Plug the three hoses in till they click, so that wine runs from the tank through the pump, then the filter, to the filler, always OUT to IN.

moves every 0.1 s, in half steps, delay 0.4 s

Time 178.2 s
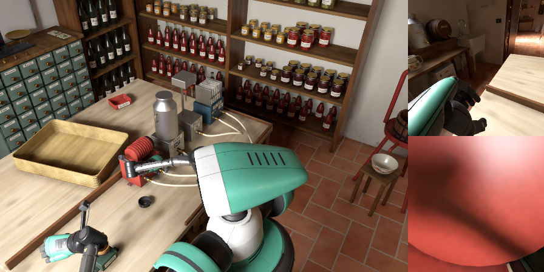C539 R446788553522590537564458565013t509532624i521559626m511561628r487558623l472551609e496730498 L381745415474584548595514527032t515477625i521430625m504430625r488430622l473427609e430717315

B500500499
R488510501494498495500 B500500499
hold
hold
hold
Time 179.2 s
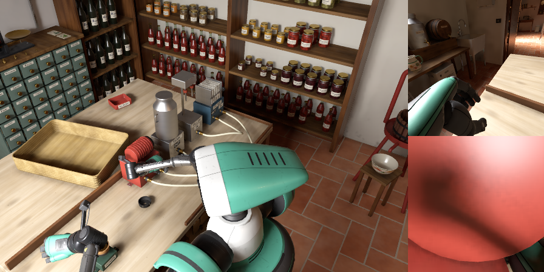C539 R445788553520589540563457565012t506532623i521558626m510561628r486558623l472551609e497730499 L381746415474584548595514527032t515477625i521430625m504430625r488430622l473427609e430717315

R500502500
hold
R503500499
R499500502500500500500
hold
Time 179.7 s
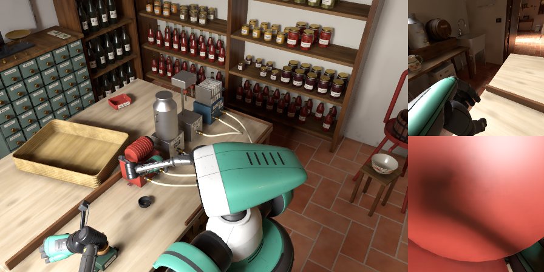C539 R445788553520590540563457565013t507532624i521558626m511561628r486558623l472551609e498730500 L381746415474584548595514527032t515477625i521430625m504430625r488430622l473427609e430717315

hold
hold
R500500500500500500500
hold
hold
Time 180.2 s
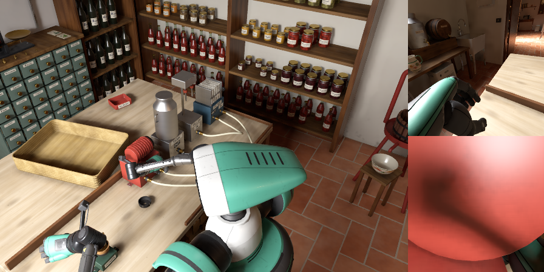C539 R445788553519589540563457565013t507532624i521558626m511561628r486558623l472551609e499730501 L381746416474584548595514527032t515477625i521430625m504430625r488430622l473427609e430717315

hold
Rt514547475m494481491r502491496
Rt512537484i499482491m494485492r501496498l499504501
Rt509512497i500498498m496498496r500504498l499512501
R499500502t508494501i500510500m500507497r501508499l500518500
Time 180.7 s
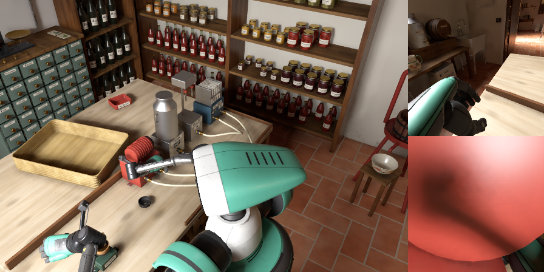C539 R445788553519589540563457565013t507532624i521558626m511561628r486558623l472551609e499729501 L381746416474584548595514527032t515477625i521430625m504430625r488430622l473427609e430716315

Rt508492501i499511500m500509498
Rt507491501i499510500m500507499r501509500l501509500
Rt504494500i499504500m500503500r500505500l501504500
Rt503496500
R500498500500500500500t502498499i500499500m500499500
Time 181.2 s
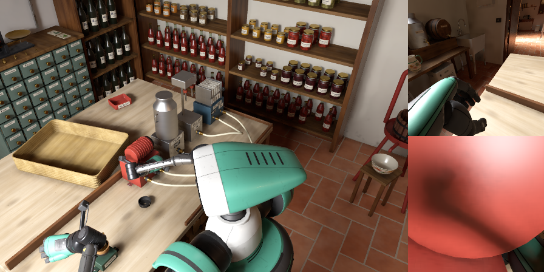C539 R445788553519590540563457565024t513528624i522566626m504567625r487565622l472568609e499730501 L381746416474584548595514527032t515477625i521430625m504430625r488430622l473427609e430717315

R505500498499498506500
R510500494502492514500t500500499
R515500492505486521500t499501500
R516500490506482523500t498502501
R515500492503482526500t498502501
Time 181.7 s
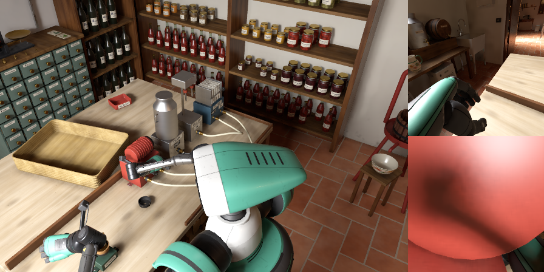C539 R445788553518589541562457565033t517522624i521570626m504570625r487570622l473572609e499729501 L381746416474584548595514527032t515477625i521430625m504430625r488430622l473427609e430716315

R512500493498484526500
R511500496491488527500t499501500
R511498501485490526500
R509498504481492524500
R508498506480492523500e553486524
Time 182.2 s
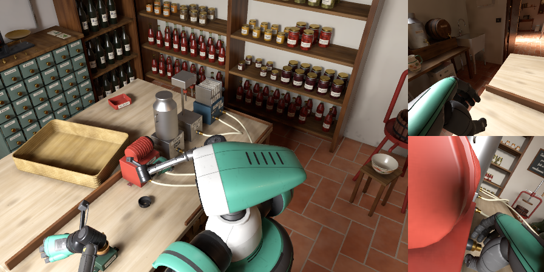C539 R448789551496589545560467573031t516523624i521570626m504570625r487570622l473572609e512727513 L381746416474584548595514527032t515477625i521430625m504430625r488430622l473427609e430716315

R506500505478492522500
R506498505479492521500
R505498503485496513500
hold
hold
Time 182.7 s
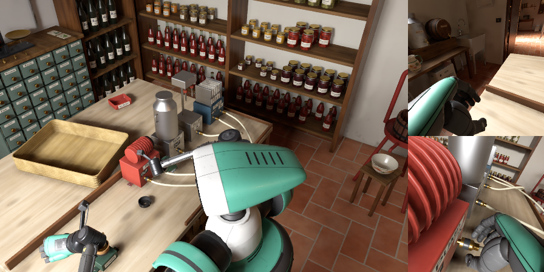C539 R449789551473591531558490581031t515524624i521570626m504570625r487570622l473572609e526725520 L381746416474584548595514527032t515477625i521430625m504430625r488430622l473427609e430717315

hold
R492500503499488497500
R486500506498478495500t500503500i500497500m500497500r500497500l500497500
R488500507498482495500t500505500i500494500m500495500r500495500l500495500
Rt500505500m500495500r500495500
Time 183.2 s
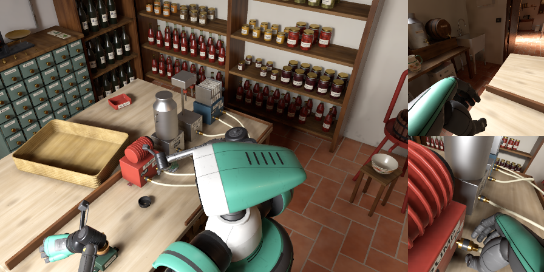C539 R449789551465591522557502582031t515524624i521570626m504570625r487570622l473572609e533724522 L381746416474584548595514527032t515477625i521430625m504430625r488430622l473427609e430717315

R498500499500498500500t500505500i500494500m500495500r500495500l500495500
Rt500504500i500499500m500495500r500495500l500495500
Rt500504500m500495500r500495500l500495500
R501500498t500505500m500495500r500494500l500495500
Rt500508498i499492498m500498499l500496500
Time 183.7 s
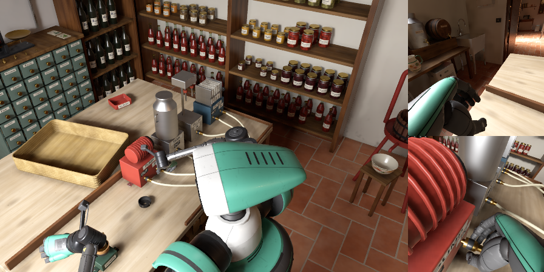C539 R447789552466592518548501588020t515529624i521565626m504564625r487564622l473566609e533724522 L381746416474584548595514527032t515477625i521430625m504430625r488430622l473427609e430717315

Rt502524490i499483494m500494496
Rt505540479i499474490m501488494r500496500l500496500
Rt506542477i499473489m501487494
Rt505539479i496475490m500488495
Rt504540479
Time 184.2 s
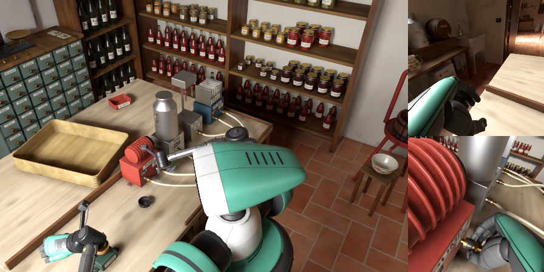C539 R447789552466592518548501588014t515533624i521563626m504561625r487558622l473560609e534724522 L381746416474584548595514527032t515477625i521430625m504430625r488430622l473427609e430717315

R500498500t505541477i500473489m501487495
Ri503472489r501496499l501497499
Rt505541477
hold
Rt504543477i496472488m500486494r500496499l500497500
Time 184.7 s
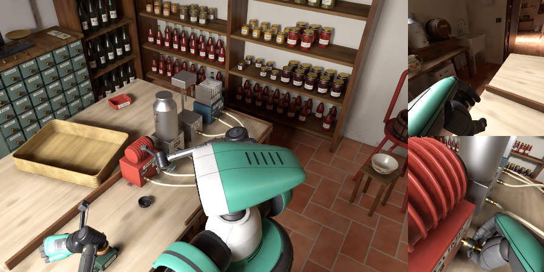C539 R447789552466592517547501588012t515534624i516563626m503560625r487557623l472558610e534724522 L381746416474584548595514527032t515477625i521430625m504430625r488430622l473427609e430717315

R497496501500502500500t504543476r501491496
R496496498499508497500
R494494495496514494500
R492494494494518490500t505544476i497471487m500486493l501496499
R492494494494518490500
R494494495496512494500
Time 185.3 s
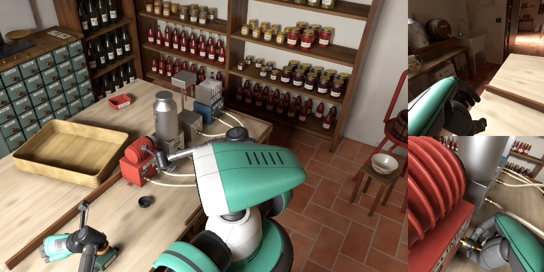C539 R448789552466593517548501588012t517533624i522562626m505559626r487555623l472557610e534724522 L381746416474584548595514527032t515477625i521430625m504430625r488430622l473427609e430717315

hold
hold
R494498499t505545475m500485493r501491496
R490498502t505546474i496470487
R487498503l501495498
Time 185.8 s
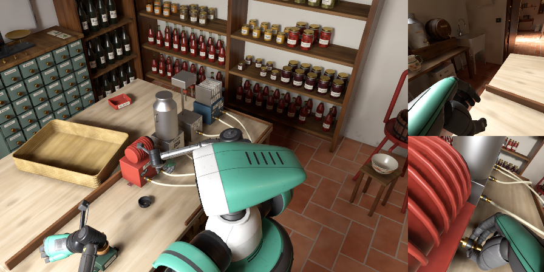C539 R447789551474595517558501581012t517534624i523562626m505559626r487555623l472557610e527724521 L381746416474584548595514527032t515477625i521430625m504430625r488430622l473427609e430717315

R484498505t506546473r502491496
R481498506i497469486
R479498507
R475498510
R472500511
R471500513
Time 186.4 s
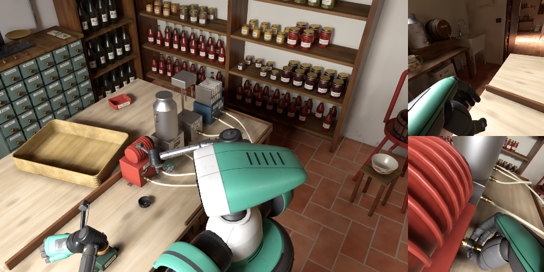C539 R447789552475595517558501581012t516533624i522562627m504558626r487554623l472556610e526724520 L381746416474584548595514527032t515477625i521430625m504430625r488430622l473427609e430717315

R472498511
hold
hold
R481498506
R490498502e499490502
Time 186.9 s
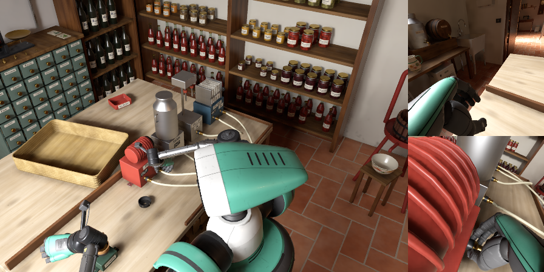C539 R445789552475595517558501581012t515533624i521562627m503559626r487555623l472557610e524725519 L382746415474584548595514527032t515477625i521430625m504430625r488430622l473427609e430717315

R496498498
R501496494
R501496494
hold
hold
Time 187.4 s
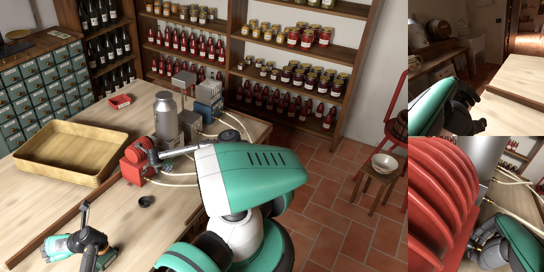C539 R445789552474595517558501581012t515534624i521562627m503559626r487555623l471557610e525724519 L381746415474584548595514527032t515477625i521430625m504430625r488430622l473427609e430717315

R501498494
hold
hold
R500498496500500500500t505546475i498469486r501492496l501497499
R498498499t503537483i498475490m501489495r501495497l501499499
R501492498t500514495i499491496m500499498r500505499l499506500
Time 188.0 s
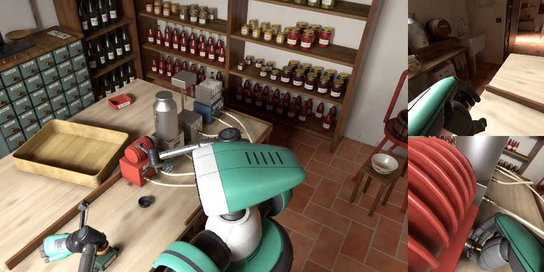C539 R446789552474595518558501582012t517534624i521562627m504559626r487554623l472556609e526724520 L380746416474584548595514527032t515477625i521430625m504430625r488430622l473427609e430717315

R505484494t499493499i501506498m500510499r500515500l500514500
R518470486501500498500t499489500i503507499m500511499r501513499
R530452479t499488500i502506499m500510499r501511499l500512499
R539448475502498501500t499493501m500505500r500504499l501505500
R541448476502496501500t500499500i501501500m500501500
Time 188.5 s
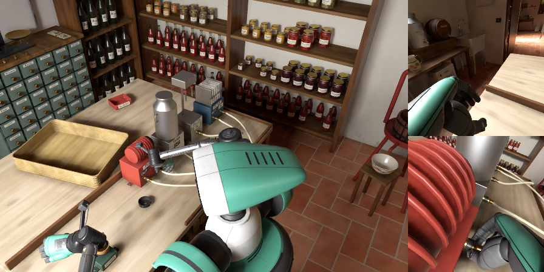C539 R446788552473595517557501582016t516533624i520565626m504563626r487561622l472563610e527723520 L380746416474584548595514527032t515477625i521430625m504430625r488430622l473427609e430717315

R541444476503488504500m500499500l500499500
R540438477506480505500e567472513
R537438478510472507500m500499500e575472510
R535438479511466510500e580476506
R533444483511464510500
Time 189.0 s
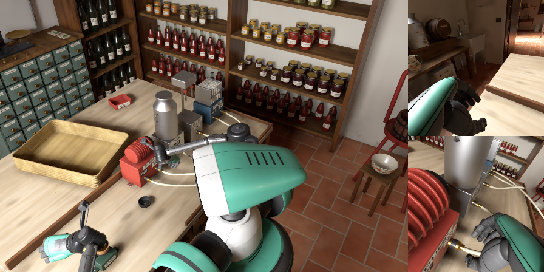C539 R454776546471594518554500584033t515523624i522571625m504571625r487571621l473573609e538719524 L381746416474584548595514527032t515477625i521430625m504430625r488430622l473427609e430717315

R530444484511464510500
R528446485511464510500
R528446485513464511500
R528446485513466511500
R528448485511468510500
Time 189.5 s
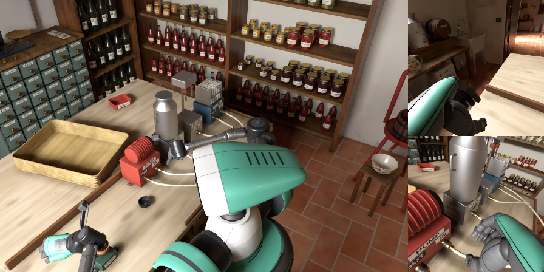C539 R462762541461590517532496595032t515524624i522570625m504570625r487571621l473572609e553714525 L381746416474584548595514527032t515477625i521430625m504430625r488430622l473427609e430717315

R521456488509472509500
R518466491505478507500
R510482494503488504500
hold
hold
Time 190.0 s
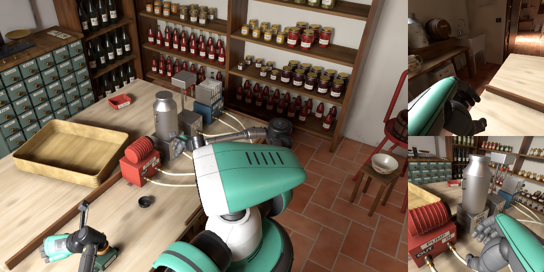C539 R468749537449585512504488599032t515524624i522570625m504570625r487571621l473572609e574713522 L381746416474584548595514527032t515477625i521430625m504430625r488430622l473427609e430716315

R499500502500500500500
hold
hold
hold
hold
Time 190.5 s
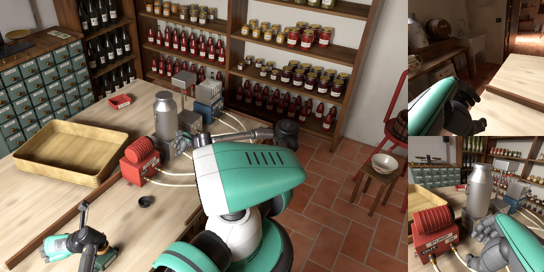C539 R469746536447584510497486599032t515524624i522570625m504570625r487571621l473572609e581713519 L381746416474584548595514527032t515477625i521430625m504430625r488430622l473427609e430716315

hold
hold
hold
hold
hold
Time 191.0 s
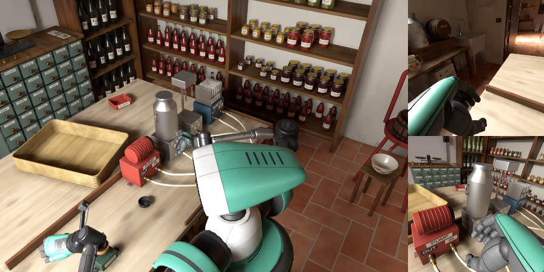C539 R469746536447584510496486599032t515524624i522570625m504570625r487571621l473572609e581713519 L381746416474584548595514527032t515477625i521430625m504430625r488430622l473427609e430717315

hold
hold
hold
hold
hold
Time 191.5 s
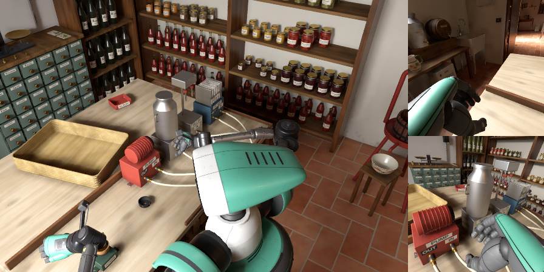C539 R469746536447584510496486599032t515524624i522570625m504570625r487571621l473572609e581713519 L381746416474584548595514527032t515477625i521430625m504430625r488430622l473427609e430717315

done
